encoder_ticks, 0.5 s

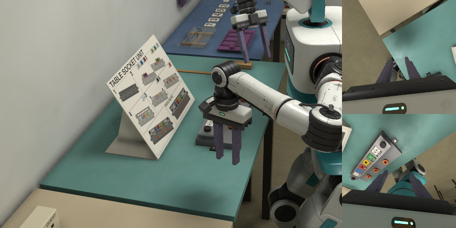R joints 109 92 -86 135 -49 97 -65, 223 -259 166, -19 39 -90, -90 -43 0, 80. L joints 112 76 -98 124 -78 98 -77, 350 330 122, 0 0 -100, 82 -57 0, 43. Torso joints 328. Base. Camera 375 1555 965, 9 -87 -49, -100 -7 -7
3290,3094,1074,3586,1489,3148,1312,80,3322,2913,932,3456,1159,3166,1177,43,328,0,0,2048

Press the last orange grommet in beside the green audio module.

done
